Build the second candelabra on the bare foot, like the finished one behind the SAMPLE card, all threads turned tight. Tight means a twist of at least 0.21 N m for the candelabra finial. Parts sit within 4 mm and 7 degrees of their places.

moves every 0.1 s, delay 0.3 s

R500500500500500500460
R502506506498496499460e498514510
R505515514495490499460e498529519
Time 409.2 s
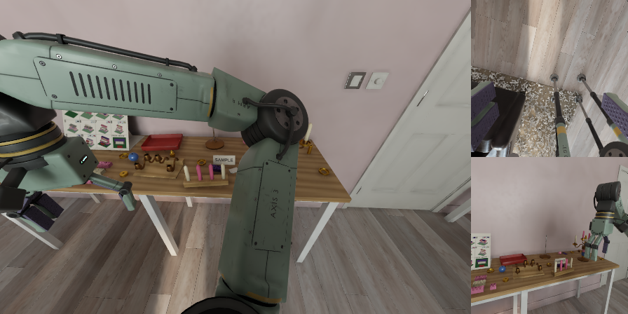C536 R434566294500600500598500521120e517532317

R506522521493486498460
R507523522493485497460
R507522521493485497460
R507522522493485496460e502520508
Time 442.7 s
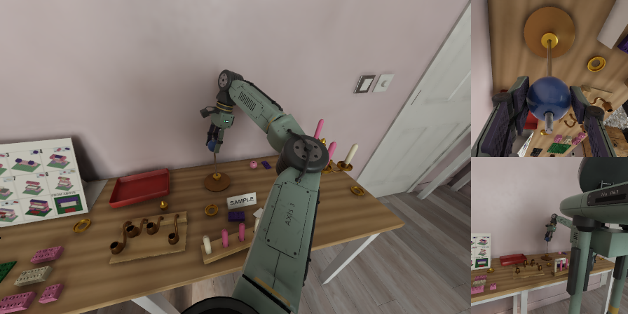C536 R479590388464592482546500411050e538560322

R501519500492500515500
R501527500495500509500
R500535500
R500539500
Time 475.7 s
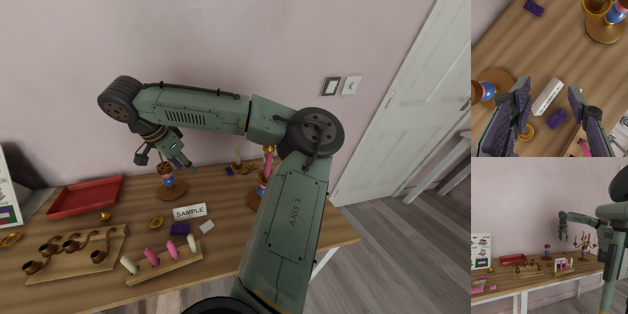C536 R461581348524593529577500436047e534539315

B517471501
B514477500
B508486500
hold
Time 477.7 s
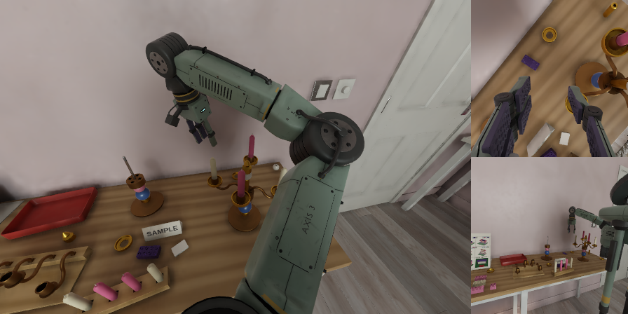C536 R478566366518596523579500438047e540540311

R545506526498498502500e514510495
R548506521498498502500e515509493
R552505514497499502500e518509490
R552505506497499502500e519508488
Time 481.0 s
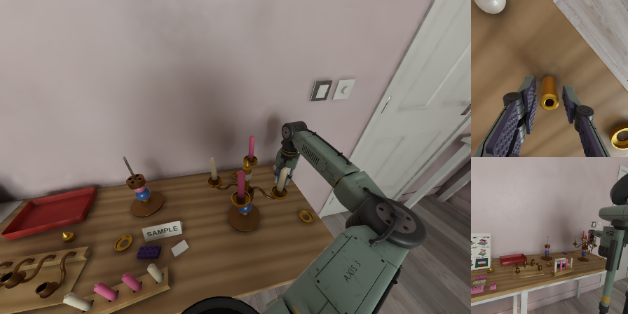C536 R555629380500600500584500446033e573577292

hold
hold
hold
hold
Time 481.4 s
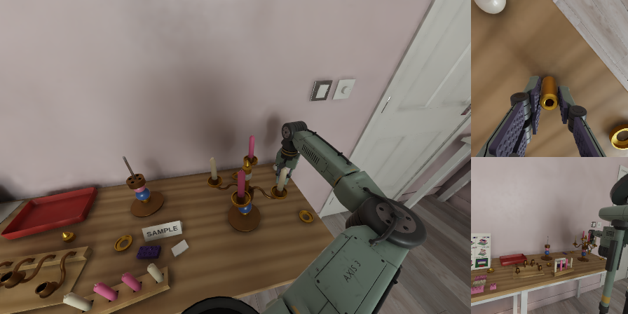C536 R555629380500600500584500446020e573577292

hold
R499486500
R497472500
R493459500e495477503
R488451500e493473503
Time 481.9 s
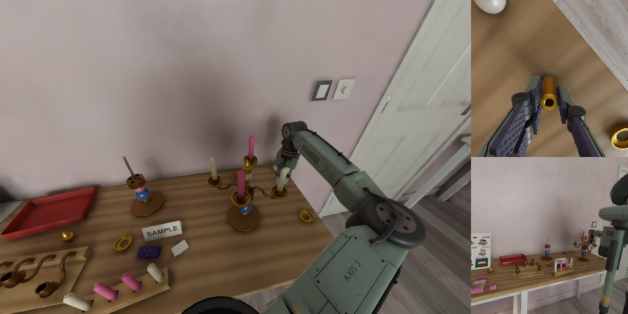C536 R555629380500600500584500446020e573577292

R486447499e491473505
R485445500e488472508
R485447500e487472507
R481446500e485473507
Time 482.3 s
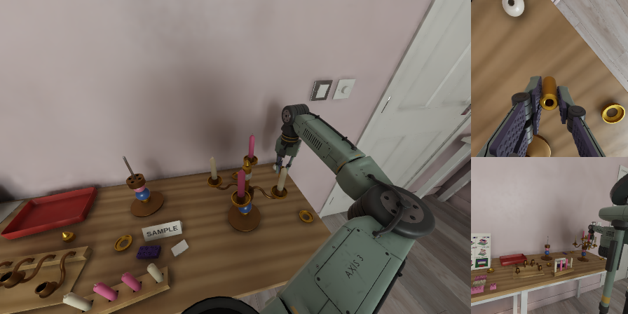C536 R551610380500600500584500446020e571568293

R477450499e483474509
R470452499e481475510
R464459499e479477512
R457465498e479480511
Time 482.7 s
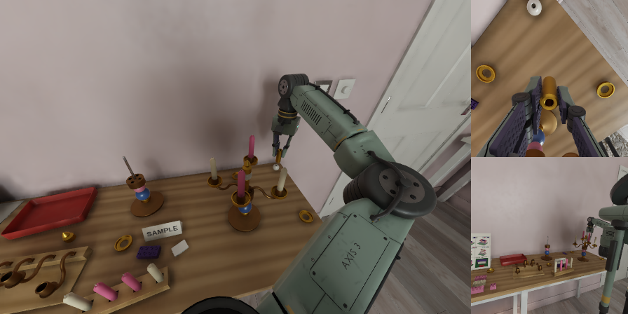C536 R544588380500600500584500446020e566557296

R453472498e478483512
R449477498e477486513
R449482498e477488514
R451484498e477489513
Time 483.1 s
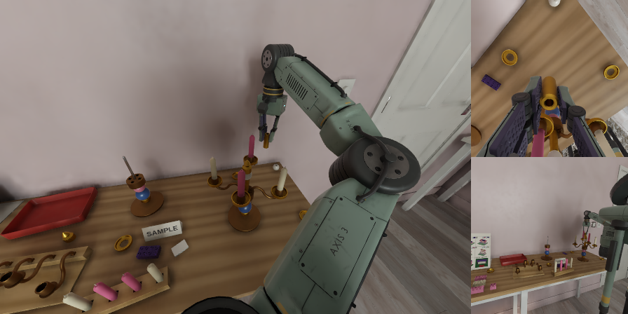C536 R527571379500600500584500446020e557547301

R460488499e480492511
R473492499e486495507
R487496500
R496498500
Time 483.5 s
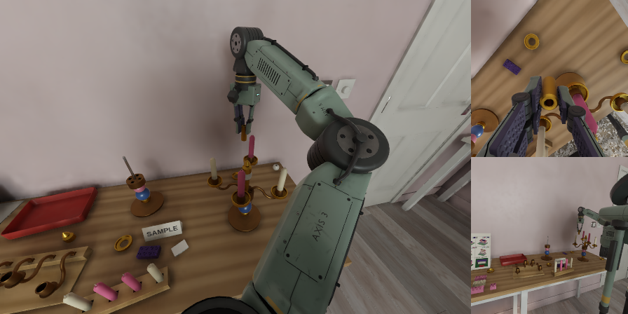C536 R506563378501600500584499446020e547541307

R500500500
hold
hold
hold
B500502500
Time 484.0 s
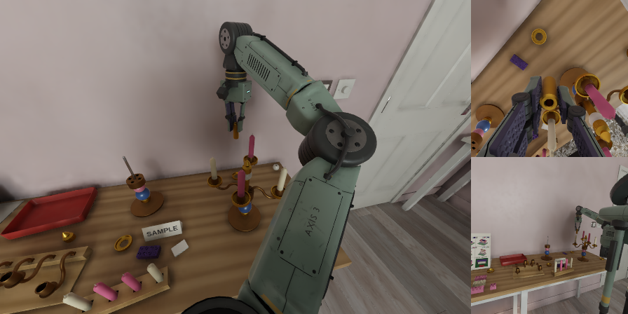C536 R501562378500600500584500446020e543539309

B500505500
B500510500
B499516500
B499521500
B500526500
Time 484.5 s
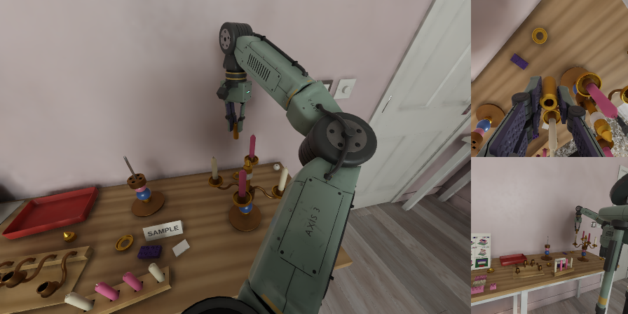C536 R501562378500600500584500446020e543539309

B500530500
B499534500
B499536500
B499539500
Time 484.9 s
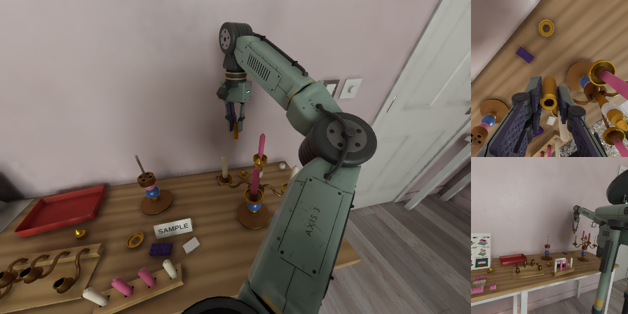C536 R501562378500600500584500446020e544539309

B500542499
B500543499
B499542500
B499543500
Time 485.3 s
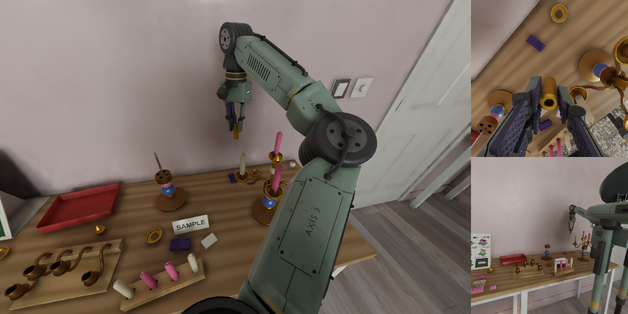C537 R501562378500600500584500446020e545539309

B499543500
B499541500
B499539500
B500536500
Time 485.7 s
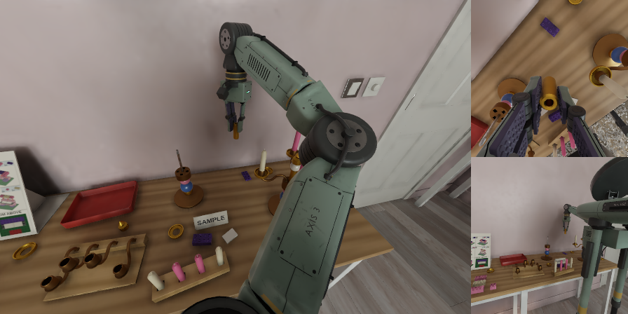C536 R501562378500600500584500446020e545540309

B500533500
B500528500
B499524500
B499519500
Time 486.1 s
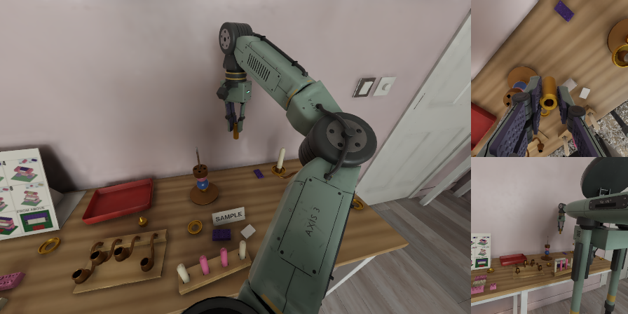C536 R501562378500600500584500446020e545539309

B500515500
B500509500
hold
hold
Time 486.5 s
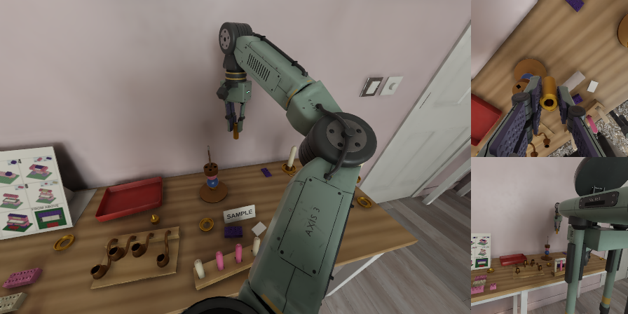C536 R501562378500600500584500446020e544539309

hold
hold
hold
hold
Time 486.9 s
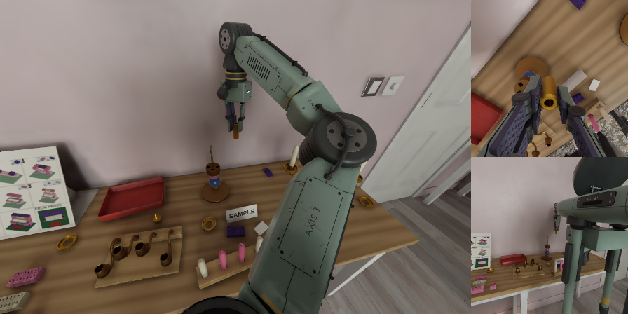C536 R501562378500600500584500446020e543539309

R483500500
R465501500
R458502499
R465501499e483497508
R473500500e486496505
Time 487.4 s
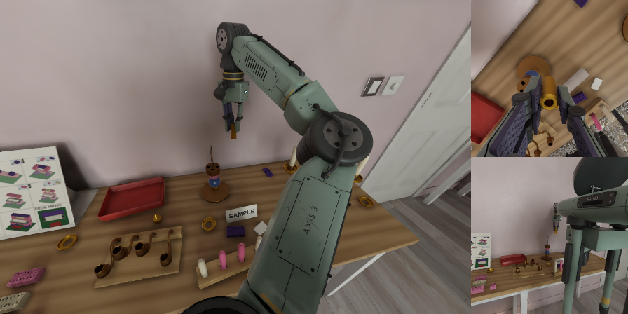C536 R496562378500600500584500446020e542540309

R481500500
R490500500
hold
hold
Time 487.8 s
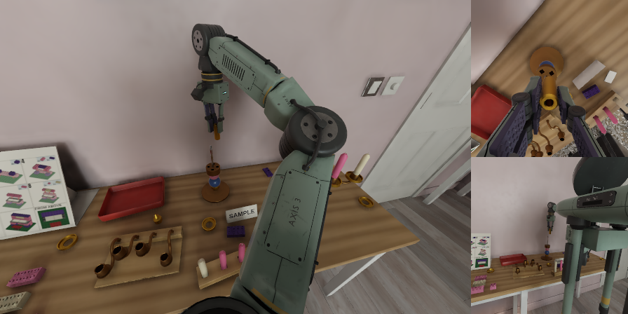C536 R483562378500600500584499446020e534539314

hold
hold
R495502490
R490505482
R491505485
